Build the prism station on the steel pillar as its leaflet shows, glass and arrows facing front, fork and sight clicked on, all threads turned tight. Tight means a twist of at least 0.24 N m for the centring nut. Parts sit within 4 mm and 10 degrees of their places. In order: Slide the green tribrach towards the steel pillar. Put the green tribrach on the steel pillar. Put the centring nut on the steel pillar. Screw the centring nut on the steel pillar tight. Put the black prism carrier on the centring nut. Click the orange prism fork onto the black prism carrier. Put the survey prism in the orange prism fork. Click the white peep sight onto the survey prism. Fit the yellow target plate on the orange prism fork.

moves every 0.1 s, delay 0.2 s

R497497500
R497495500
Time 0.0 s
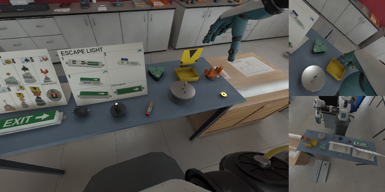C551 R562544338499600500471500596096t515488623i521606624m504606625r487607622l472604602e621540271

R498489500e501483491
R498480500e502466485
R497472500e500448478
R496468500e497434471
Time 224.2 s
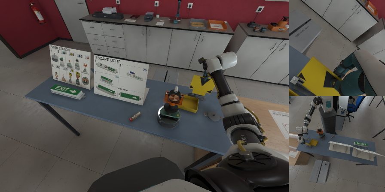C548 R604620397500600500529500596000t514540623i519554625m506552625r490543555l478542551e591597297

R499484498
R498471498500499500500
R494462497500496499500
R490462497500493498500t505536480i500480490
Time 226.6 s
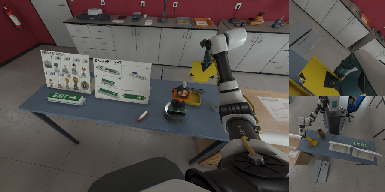C548 R595593400506600506513493599000t514540623i519554625m506552625r490543555l478542551e586590307

Ri496486493 B517560459
Rt504536480i495487494m498480487 B516557461
B514551465
Ri497484492 B512543470
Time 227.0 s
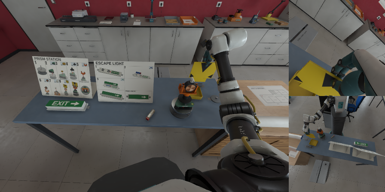C548 R596593401506600506513493599000t514540624i525552624m507553626r490543555l478542551e588590307

B509535476
R501499499i498481491 B506525483
Rt504535481i500479490m499482489 B504514490
Ri498481491
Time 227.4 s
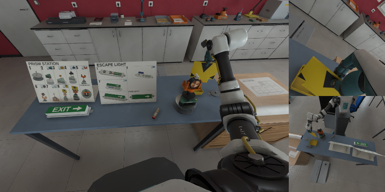C548 R597593401506600506513493599000t514540623i519554625m506552625r490543555l478542551e589590306

Rt503536480i496486493m499480487
hold
Ri495488494
hold
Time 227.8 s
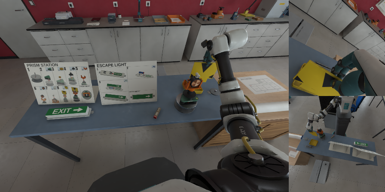C548 R597594401506600506513493599000t514540624i526552624m506553626r490543555l478542551e588590306

hold
hold
hold
Ri495486493m499480487
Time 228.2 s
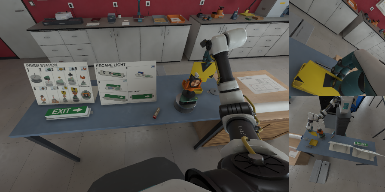C548 R596593401506600506513493599000t514540624i525552625m505553626r490543555l478542551e587590306

hold
hold
R492489495500497500500
R484481491501493501500
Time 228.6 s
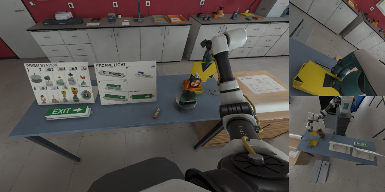C548 R596594401506600506513493599000t514540624i525552624m506553626r490543555l478542551e587590306

R477471488501489502500
R473467485501487503500t505536480
R470462484501486503500
R469462484501486503500
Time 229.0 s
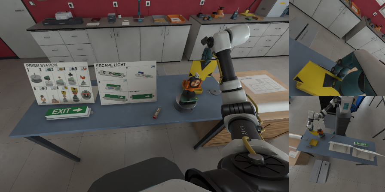C548 R591588398504600507505493600000t514540624i525552624m506553626r490543555l478542551e588589306

R470464484501486503500
R473469482501487502500
R483483479501491502500
R492498477
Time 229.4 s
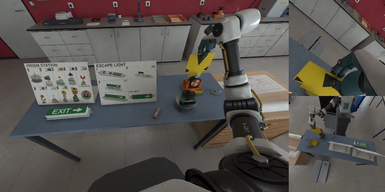C548 R579574393499600509486491599000t514540624i525552624m506553626r490543555l478542551e589584308

R499511481
R500514488
R499510495
R497503498500499500500
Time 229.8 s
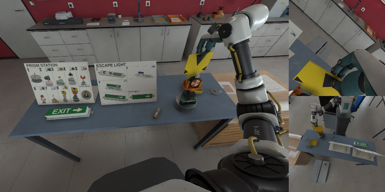C548 R575572385497599510478490597000t514540624i525552624m506553626r490543555l478542551e599581301

Rt506536480i494486493m498479486
hold
Ri496483492
R500497500500503501500i501480490m498481488
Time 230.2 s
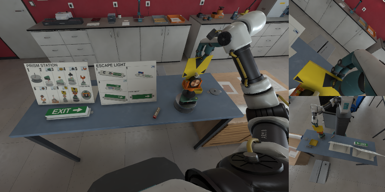C548 R574575384496599510478490597000t514540624i523553625m506553626r490543555l478542551e603580297

R501497500500508501500
R501498500500512501500t503536480i496483492
R500498500500513501500
R500498500500511501500i499481490
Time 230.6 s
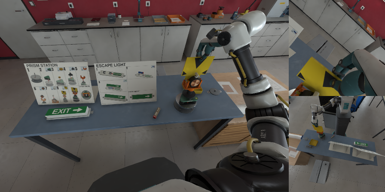C548 R575575384496599510482490598000t516540624i522553625m507552625r490543555l478542551e602581297

R500499500i502479489m498483489
R499501499
R499501499t502536480i497484492m498482488
R499500499
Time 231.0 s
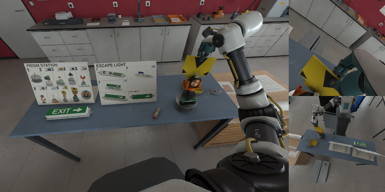C548 R576575384496599510496489599000t516540624i523553625m507551625r490543555l478542551e599584299

R499499499
hold
hold
hold
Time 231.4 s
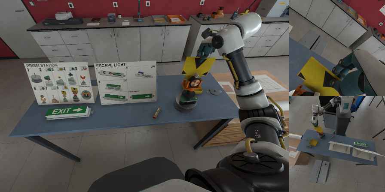C548 R575576384496599510496489599000t516540624i523553625m506551625r490543555l478542551e599584299

hold
hold
R499499500
Rt501536480
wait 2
R498497499
R497495499
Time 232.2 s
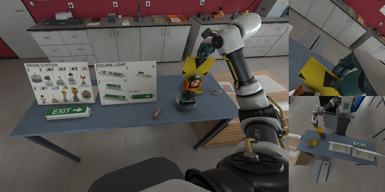C548 R576576385496599510496489599000t516540624i523553625m506551625r490543555l478542551e599584299

R497495500
R498496501
R498498501
R498499500
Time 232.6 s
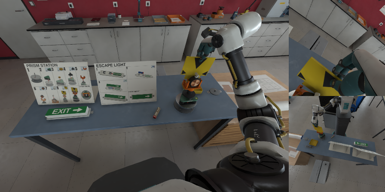C548 R575576385496599510496490599000t515540624i523553625m506551625r490543555l478542551e598585300

R499500499t500535480
R499500499
hold
hold
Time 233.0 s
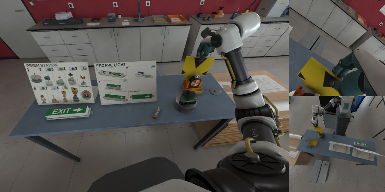C548 R575576385496599510496490599000t515540624i523553625m506552625r490543555l478542551e598585300

R499497499
R499495499
hold
hold
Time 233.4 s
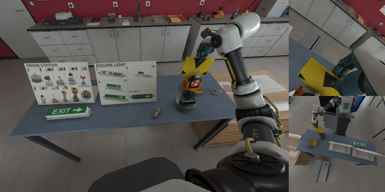C548 R575576385496599510496490599000t515540624i523553625m506552625r490543555l478542551e598585300

hold
R499499498
R499500498
R499501499
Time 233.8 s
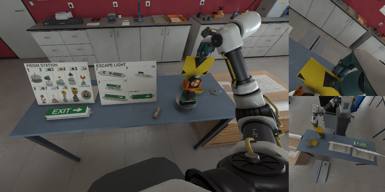C548 R575576385496599510496490599000t515540624i523553625m506552625r490543555l478542551e597585300

hold
hold
R499497499
R499495499
Rt499535480
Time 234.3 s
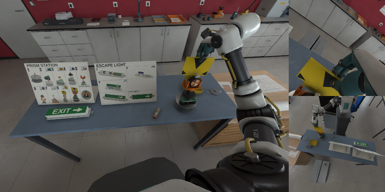C548 R575576385496599510496489599000t515540624i523553625m506552625r490543555l478542551e598585300

hold
R498498499
hold
R498500499
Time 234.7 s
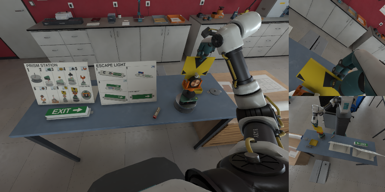C548 R575576385496599510496490599000t514540624i523553625m506552625r490543555l478542551e598585300

R499501499
hold
hold
hold
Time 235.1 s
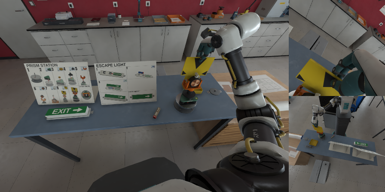C548 R575576385496599510496489599000t514540624i523553625m506552625r490543555l478542551e598585299

R499497500
R498495500
R498495499
hold
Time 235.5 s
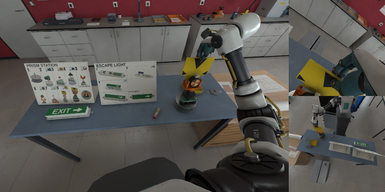C548 R575576385496599510496490599000t514540624i523553625m506552625r490543555l478542551e598585300

hold
R499499498
R499500499
R499500499
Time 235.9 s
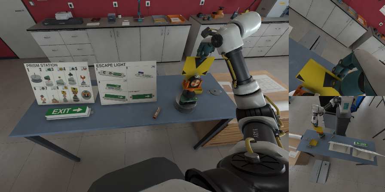C548 R575576385496599510496490599000t514540624i523553625m506552625r490543555l478542551e598585300

hold
R498499499
hold
hold
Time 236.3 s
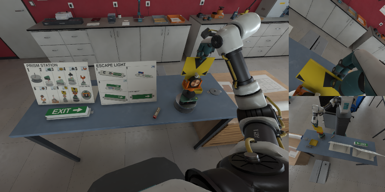C548 R575576385496599510496490599000t514540624i523553625m506552625r490543555l478542551e598585299

hold
R499497500
R499495499
R499495499
hold
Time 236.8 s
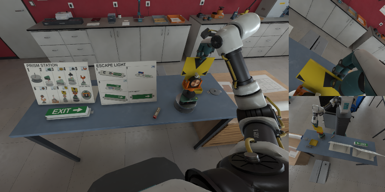C548 R575576385496599510496490599000t514540624i523553625m506552625r490543555l478542551e598585300

hold
R499499499
R499500499
R499501499
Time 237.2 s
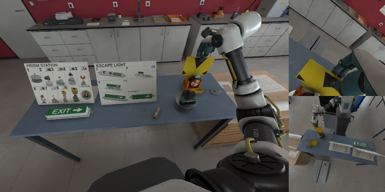C548 R575576385496599510496490599000t514540624i523553625m506552625r490543555l478542551e598585300

hold
hold
hold
hold
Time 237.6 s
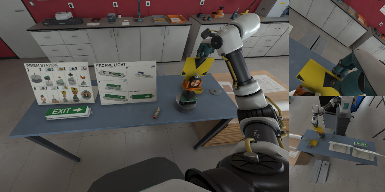C548 R575577385496599510496490599000t514540624i523553625m506552625r490543555l478542551e599585299

hold
R501498498500496500500
R503498497500493500500
R503499497500494500500
R501499498
R497499499500499499500
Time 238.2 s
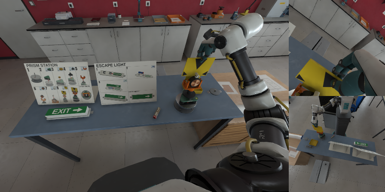C548 R576577384496599510491490599000t514540624i523553625m506552625r490543555l478542551e602582297

R494499499500500497500
hold
R497498499
hold
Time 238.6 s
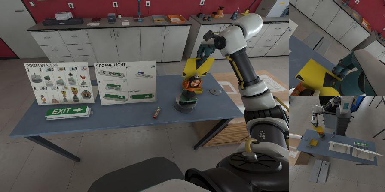C548 R575577384497599510489490599000t514540624i523553625m506552625r490543555l478542551e602582297

hold
hold
R497500500500500499500t499534481i497485493m499480487
R496503501
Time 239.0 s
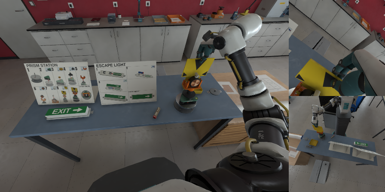C548 R575577384498599510489490599000t514540624i523553625m506552625r490543555l478542551e601583297

R496507501499500499500
R498510500i496487494
R498511499500500499500
R499509499
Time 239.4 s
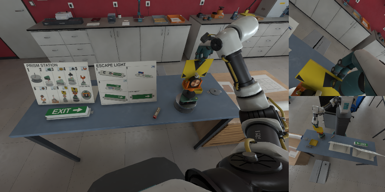C548 R575580384499600509489491599000t514540624i525552625m506552625r490543555l478542551e600585298

R499505499
hold
R498498499
hold
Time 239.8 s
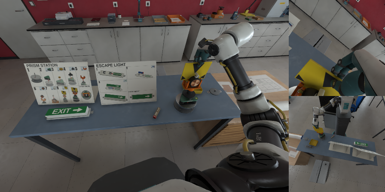C548 R575584384500600509489491599000t514540624i525552625m506552625r490543555l478542551e601586296

Rt500535481i495487494
Rt499519492i497493497m500489494
Rt501500500i501500500m500499500
Rt500498500i501502500m500502500
Rt499496500i501504500m499504500
Rt499491500i501510500m500511499r500499502l500499501
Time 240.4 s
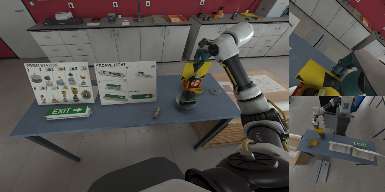C548 R575583384500600509489491599000t514539624i525553625m508553626r490543555l478542551e601586296

Rt500491500i499510500m499511499r500498506l501498505
Rt501495500i498506500m500507500r500499504l500499504
Rr501497504l501498504
R499493499t501499500i499502500m500501500r500499505l501499504
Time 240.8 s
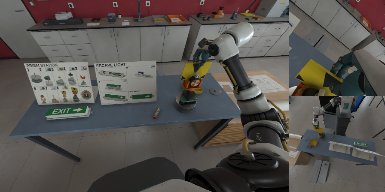C548 R575583384500600509489491599017t514530624i526562625m506563625r490542558l478540552e601586296

R499482499m500501500l501499504
R501473500r500501503
R505467502r500500502
R515469504t500487500i500512500m500513500r500500501
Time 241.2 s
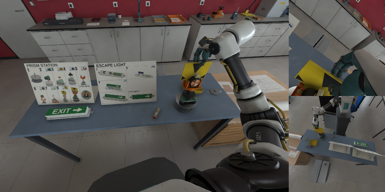C548 R575581384500600509489491599022t515528624i524565625m506565625r490540564l479539558e600585297

R528475506t500480500i500520500m500520500
R538480507
R542481508i500508500
R541481509
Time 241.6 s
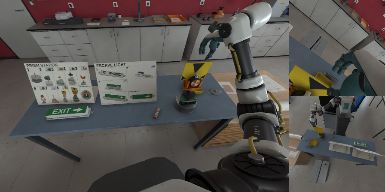C548 R581570386499600509489491599045t515517624i524577625m506577625r490540566l479539559e598580302

R539482509
R534484508
R527487506
R518490503
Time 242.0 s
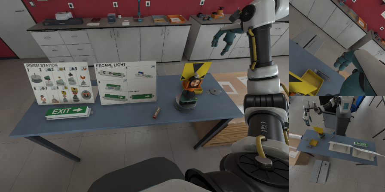C548 R598563390499600509489491599062t515508624i524585625m506586625r490540566l479539559e599573305

hold
R501497499
hold
hold
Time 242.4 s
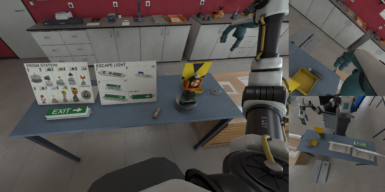C548 R606560391499600509489491599062t515508624i524585625m506586625r490540566l479539559e597569308

hold
hold
hold
hold
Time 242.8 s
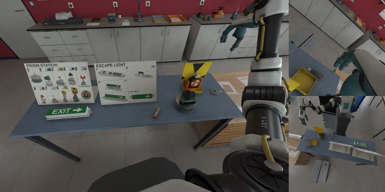C548 R606560392500600509489491599062t515508624i524585625m506586625r490540566l479539559e597570308

hold
hold
hold
hold
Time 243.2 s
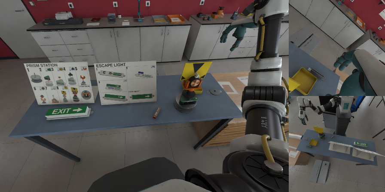C548 R606560392500600509489491599062t515508624i524585625m506586625r490540566l479539559e596570308

done
